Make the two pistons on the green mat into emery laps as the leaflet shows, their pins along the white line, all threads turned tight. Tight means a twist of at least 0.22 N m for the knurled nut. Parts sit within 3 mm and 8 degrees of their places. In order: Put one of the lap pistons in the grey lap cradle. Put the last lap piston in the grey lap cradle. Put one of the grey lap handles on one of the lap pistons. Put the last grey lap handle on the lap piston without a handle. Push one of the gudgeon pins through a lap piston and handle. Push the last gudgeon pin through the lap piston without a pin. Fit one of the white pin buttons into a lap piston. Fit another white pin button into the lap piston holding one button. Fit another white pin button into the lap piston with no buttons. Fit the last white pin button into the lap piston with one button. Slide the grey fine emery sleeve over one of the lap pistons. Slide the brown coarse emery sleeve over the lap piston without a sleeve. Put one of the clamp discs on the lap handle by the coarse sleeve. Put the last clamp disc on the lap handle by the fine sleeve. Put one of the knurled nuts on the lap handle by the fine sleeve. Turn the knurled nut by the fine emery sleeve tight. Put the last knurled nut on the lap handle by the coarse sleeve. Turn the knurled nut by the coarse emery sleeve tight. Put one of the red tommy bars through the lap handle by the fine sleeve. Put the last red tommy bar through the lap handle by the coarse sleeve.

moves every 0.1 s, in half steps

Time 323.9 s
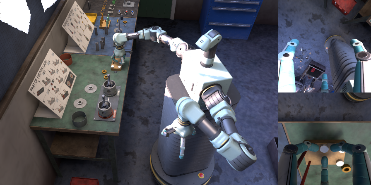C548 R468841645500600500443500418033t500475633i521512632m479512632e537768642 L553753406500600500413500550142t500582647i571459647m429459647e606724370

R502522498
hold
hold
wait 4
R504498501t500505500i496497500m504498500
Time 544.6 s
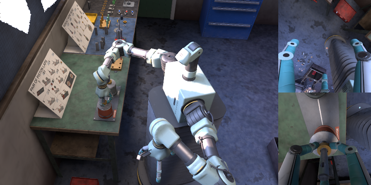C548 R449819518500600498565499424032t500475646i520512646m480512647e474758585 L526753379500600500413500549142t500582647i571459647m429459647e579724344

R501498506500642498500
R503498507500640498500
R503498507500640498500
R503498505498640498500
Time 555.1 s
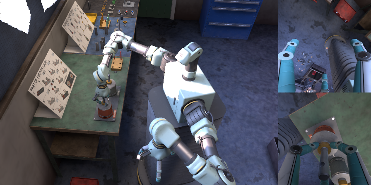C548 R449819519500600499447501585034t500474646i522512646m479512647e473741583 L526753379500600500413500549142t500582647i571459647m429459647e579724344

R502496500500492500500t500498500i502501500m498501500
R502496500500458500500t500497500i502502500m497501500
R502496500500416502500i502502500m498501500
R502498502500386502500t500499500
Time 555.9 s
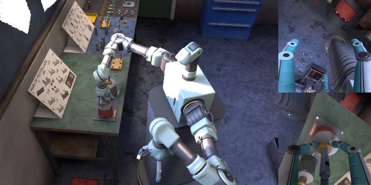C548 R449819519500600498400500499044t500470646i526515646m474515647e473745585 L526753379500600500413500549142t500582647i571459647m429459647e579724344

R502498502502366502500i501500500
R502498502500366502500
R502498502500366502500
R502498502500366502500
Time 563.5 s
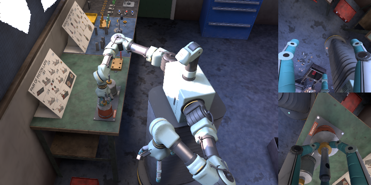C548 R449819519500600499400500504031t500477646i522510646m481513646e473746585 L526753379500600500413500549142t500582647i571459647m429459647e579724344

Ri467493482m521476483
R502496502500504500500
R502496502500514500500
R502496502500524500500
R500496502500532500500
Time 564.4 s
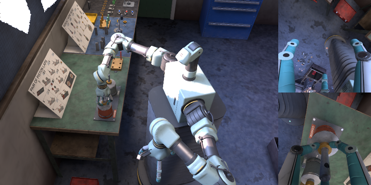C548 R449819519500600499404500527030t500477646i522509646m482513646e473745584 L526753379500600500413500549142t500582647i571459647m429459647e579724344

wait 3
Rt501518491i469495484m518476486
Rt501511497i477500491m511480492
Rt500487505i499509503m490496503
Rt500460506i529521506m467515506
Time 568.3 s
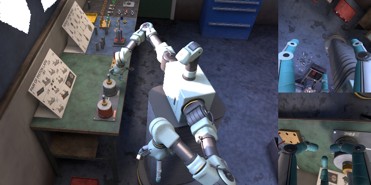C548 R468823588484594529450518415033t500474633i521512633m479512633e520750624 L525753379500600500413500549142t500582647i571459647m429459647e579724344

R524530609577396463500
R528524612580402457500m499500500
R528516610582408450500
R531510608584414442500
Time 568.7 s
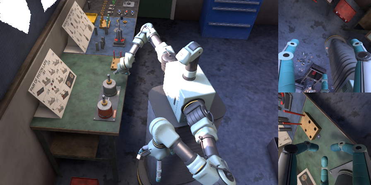C548 R472828607478579558510561421034t500475633i522513633m479512633e522751624 L525753379500600500413500549142t500582647i571459647m429459647e579724344

R529506604587420434500
R526502599588426430500
R522498592591434427500
R517496587592440423500
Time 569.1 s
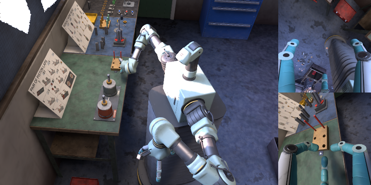C548 R476828625473553581562574473035t500475633i522513633m478512633e521753624 L526753379500600500413500549142t500582647i571459647m429459647e579724344

R512496582592446421500
R506496579592452419500
R498500579590460423500e477540485
R492502578582468429500e486538489
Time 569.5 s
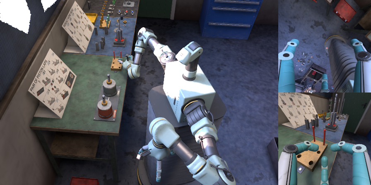C548 R476827639464520591589538526035t500475633i522513633m478512633e517758622 L525753379500600500413500549142t500582647i571459647m429459647e579724344

R490506567567478444500
R493506554547486461500
R495504532527492477500
hold
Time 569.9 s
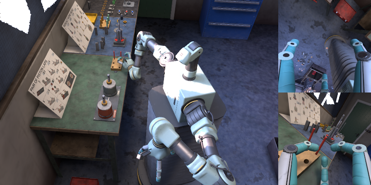C548 R474828649458501591591502542035t500475633i522513633m478512633e515763620 L525753380500600500413500549142t500582647i571459647m429459647e579724344

R501498504
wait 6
R502498498
hold
hold
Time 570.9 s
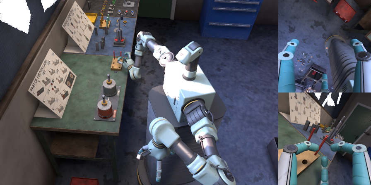C548 R474828649457501590590500543035t500475633i522513633m478512633e515763620 L525753379500600500413500549142t500582647i571459647m429459647e579724344

R496494511
R489492524500498500500
R481492541
R477494550
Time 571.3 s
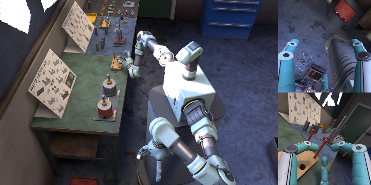C548 R472827653457501590590500543035t500475633i522513633m478512633e516762620 L525753379500600500413500549142t500582647i571459647m429459647e579724344

R480496547
R484496536
hold
R498496508
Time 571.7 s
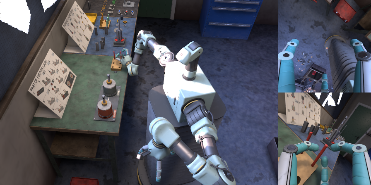C548 R469827659456501590590500544035t500475633i522513633m478512633e516761621 L525753380500600500413500549142t500582647i571459647m429459647e579724344

hold
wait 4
Rt500505500i495497500m505497500
hold
Rt500505500i495497500m505497500
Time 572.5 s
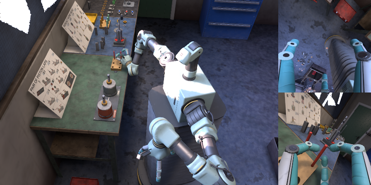C548 R469827659456501590590500544027t500478633i519511633m481511633e517761621 L525753379500600500413500549142t500582647i571459647m429459647e579724344

R502498500t500504500i495497500m505497500
Ri495497500m505497500
Rt500503500i495497500m505497500
Rt500504500i495497500m505497500
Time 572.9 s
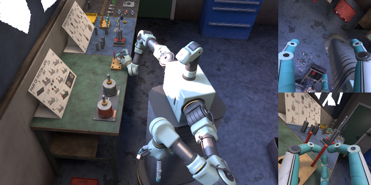C548 R469827659456501590590500544016t500482633i513508633m487507633e517761621 L525753379500600500413500549142t500582647i571459647m429459647e579724344

Rt500504500i495497500m505497500
Rt500505499i495497499m505497499
Rt500499499i495497499m501500499
Ri495497499
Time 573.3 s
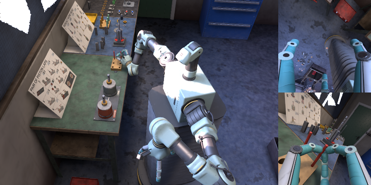C548 R469827659456501590590500544008t500485634i509506633m491506633e517761621 L525753379500600500413500549142t500582647i571459647m429459647e579724344

Rt500501499i497498499m501499499
Rt500506497i496497496m506496496
Rt500510495i492495492m511493493
Rt500512493i489493489m513492490
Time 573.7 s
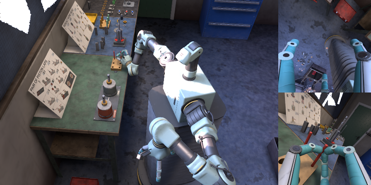C548 R469827659456501590590500544003t500486632i506504632m493505632e517761621 L525753379500600500413500549142t500582647i571459647m429459647e579724344

hold
Rt500509495i491493491m510493492
Rt500506497i494495495m506495495
Rt500503499i497497498m503497498
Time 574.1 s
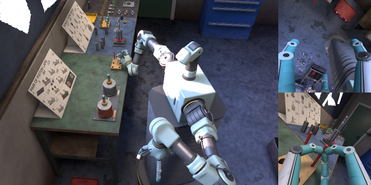C548 R469827659456501590590500544003t500487632i505505632m494505632e517761621 L525753379500600500413500549142t500582647i571459647m429459647e579724344

Ri497497497
hold
hold
R502482500
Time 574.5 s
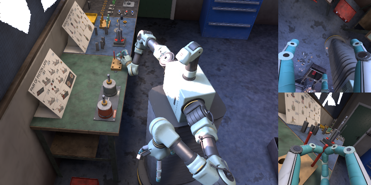C548 R469827659456501590590500544003t500486633i506505633m494505632e517761621 L525753379500600500413500549142t500582647i571459647m429459647e579724344

R502466498502500502500
R500438498499500504500
R496420491494502507500
R478416461479510524500
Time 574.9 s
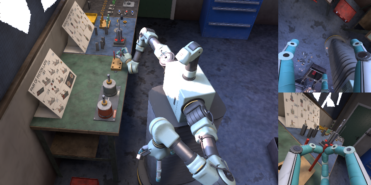C548 R469820659457501590590502543003t500486633i506505633m494505632e521756623 L525753380500600500413500549142t500582647i571459647m429459647e579724344

R456426426460518543500
R437448401441528565500
R430468396430536579500
R429482399425542587500
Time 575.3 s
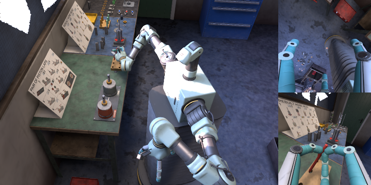C548 R461811646467515593588540525004t500486633i506505633m494505632e520754623 L526753379500600500413500549142t500582647i571459647m429459647e579723344

R436490407424548590500
R443492411424554590500
R447492411424558588500
R448490405425564587500
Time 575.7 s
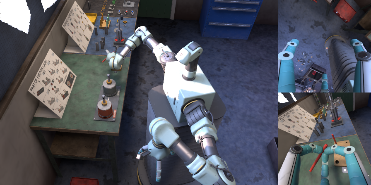C548 R451810630479542588556579476004t500486633i506505633m494505632e511755619 L525753379500600500413500549142t500582647i571459647m429459647e579724344

R449490402426568583500
R451486394428574579500
R454484388429578575500
R457478381430584571500
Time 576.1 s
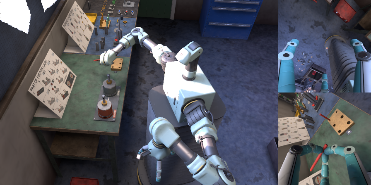C548 R443810615485565575508576435004t500486633i506505633m494505632e503754615 L525753379500600500413500549142t500582647i571459647m429459647e579724344

R465474374429590565500
R472468368431594557500e452472467
R482464361433598549500
R495456356436602542500
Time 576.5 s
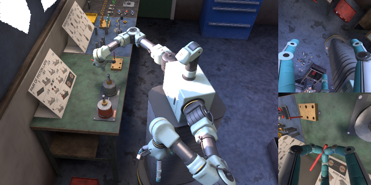C548 R437806591490588547441533426004t500486633i506505633m494505632e496750610 L525753379500600500413500549142t500582647i571459647m429459647e579723344

R510452353440602532500
R524448354446598524500
R534450354452592515500
R545464354460584508500
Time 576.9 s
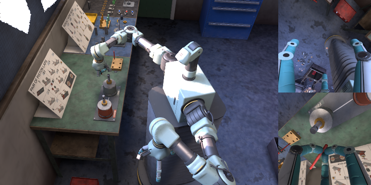C548 R439800569493597523409504459004t500486633i506505633m494505632e491744606 L525753379500600500413500549142t500582647i571459647m429459647e579723344

R548484359467574501500
R546522379476560499500
R540554408482548496500
R530568445488532498500
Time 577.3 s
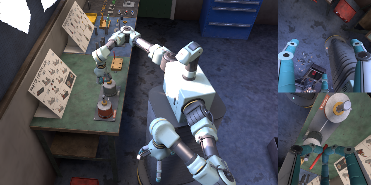C548 R446799546498600508400498498004t500486633i506505633m494505632e485742600 L526753379500600500413500549142t500582647i571459647m429459647e579723344

R520558473492520498500
R511536494494512499500
hold
hold
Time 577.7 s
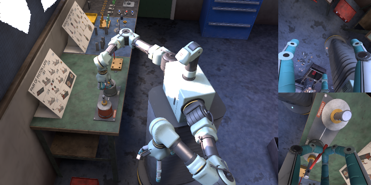C548 R449808541500600503401500511004t500486633i506505633m494505632e485746600 L525753379500600500413500549142t500582647i571459647m429459647e579723344

R502500500
hold
hold
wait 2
R500496510506502501500
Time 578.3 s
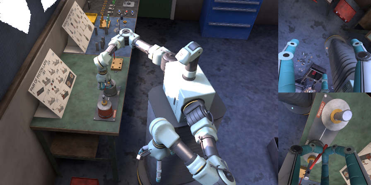C548 R449809541500600503401500512004t500486633i506505633m494505632e485746600 L525753379500600500413500549142t500582647i571459647m429459647e579724344

R499494516510504500500
R499494516510504500500
hold
hold
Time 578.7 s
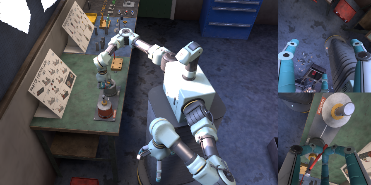C548 R448808543500600507401499513004t500486633i506505633m494505632e484745599 L526753379500600500413500549142t500582647i571459647m429459647e579723344

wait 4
R502496500
R504494499498500500500
hold
hold
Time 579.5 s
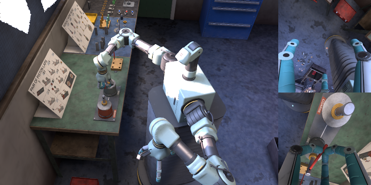C548 R449808543500600507401499513004t500486633i506505633m494505632e484745599 L525753379500600500413500549142t500582647i571459647m429459647e579723344

hold
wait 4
R501498504
R503498507
R502498511
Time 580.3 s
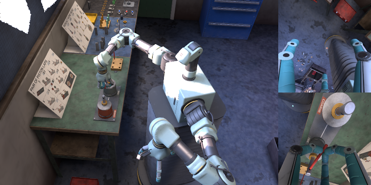C548 R449808543500600507401500513004t500486633i506505633m494505632e485745600 L526753379500600500413500549142t500582647i571459647m429459647e579723344

R503498513
R504498511
R504498509
hold
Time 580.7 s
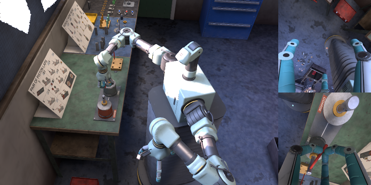C548 R449808545500600507401499514004t500486633i506505633m494505632e486745601 L526753379500600500413500549142t500582647i571459647m429459647e579724344

hold
hold
R504496519
R506496538
R508496559
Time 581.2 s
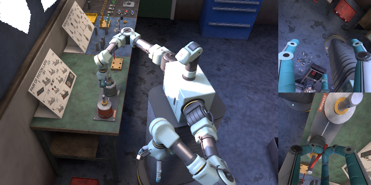C548 R449808548500600507401500513004t500486633i506505633m494505632e487745603 L525753379500600500413500549142t500582647i571459647m429459647e579724344

R510498570
R509498565
R508498551
R506498530
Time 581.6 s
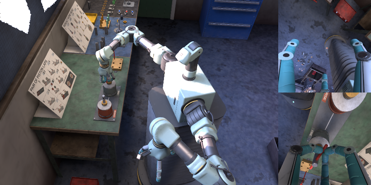C548 R450808558500600507401499513004t500486633i506505633m494505632e494746609 L526753379500600500413500549142t500582647i571459647m429459647e579724344

R503498513500500500500
R503498505
hold
hold
hold
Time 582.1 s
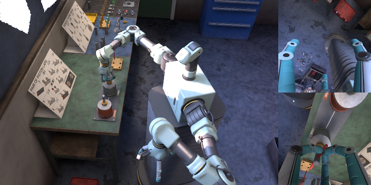C548 R450808560500600507401499513004t500486633i506505633m494505632e496746610 L525753379500600500413500549142t500582647i571459647m429459647e579723344

hold
Rt500502498i498498497m502497497
Rt500497499i505502499m495501499
Rt500491501i513506500m487506500
Rt500490501i515508501m485507501
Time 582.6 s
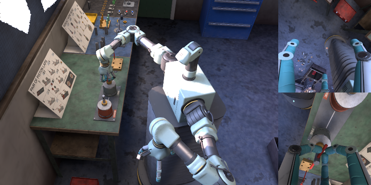C548 R450808560500600507401500513012t500483632i511507632m489507631e496746610 L525753379500600500413500549142t500582647i571459647m429459647e579723344

Rt500492500i511506501
hold
hold
hold
hold
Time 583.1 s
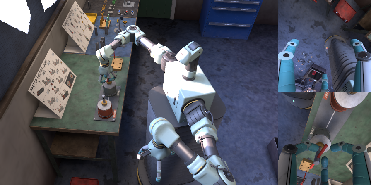C548 R450808560500600507401500513034t500474632i522512633m478512633e496746610 L526753379500600500413500549142t500582647i571459647m429459647e579723344

hold
R502484500
R502468502
R503444507502494500500
R504428521504486501500
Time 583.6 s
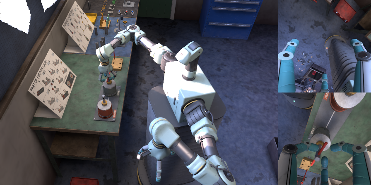C548 R450805560500600507401500513034t500474632i522512633m478512633e496745610 L525753379500600500413500549142t500582647i571459647m429459647e579723344

R508440559512468500500
R510464598521450498500
R513490625530426492500
R513506633539406488500
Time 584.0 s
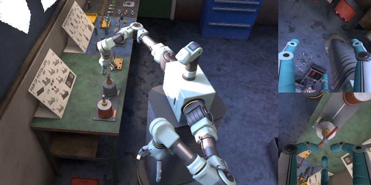C548 R452797573498599516401500488034t500474632i522513633m478512633e502743614 L526753379500600500413500549142t500582647i571459647m429459647e579723344

R513514623545394479500
R514514609550390474500
R511512594552392466500
R511512586554394458500
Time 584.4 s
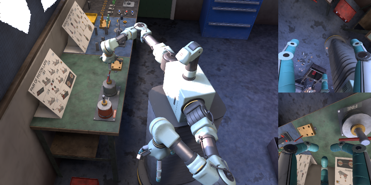C548 R453799593494592539427523436034t500474632i522513633m478512633e508746618 L525753379500600500413500549142t500582647i571459647m429459647e579723344

R510512578555398450500
R509512575557400444500
R510512571556406438500
R510512571557410434500
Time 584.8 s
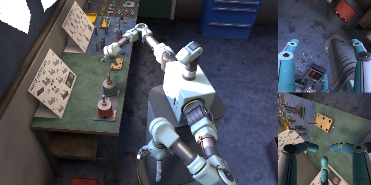C548 R454801606490578562482560422034t500474632i522513633m478512633e510749619 L525753379500600500413500549142t500582647i571459647m429459647e579723344

R510512571558416428500
R509512573561420423500
R509512575562428417500
R510514580563434413500
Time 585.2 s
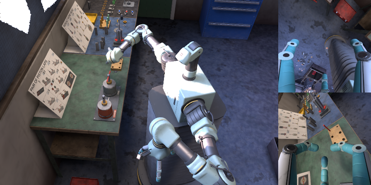C548 R455803617486561578537576447034t500474632i522513633m478512633e512751620 L526753379500600500413500549142t500582647i571459647m429459647e579723344

R511518586562442409500
R511524592563448405500
R512542601563454403500
R513562605561462404500
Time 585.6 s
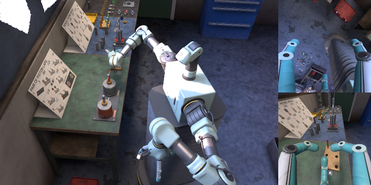C548 R456806632484538591583555491034t500474632i522513633m478512633e514754621 L525753379500600500413500549142t500582647i571459647m429459647e579723344

R510584592552472417500
R508596569541480433500e457544473
R506588540528486455500
R504566519518492471500
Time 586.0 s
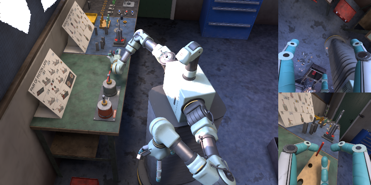C548 R458821647482517597598507517034t500474632i522513633m478512633e509760617 L525753380500600500413500549142t500582647i571459647m429459647e579724344

R503538507509496486500
hold
hold
hold
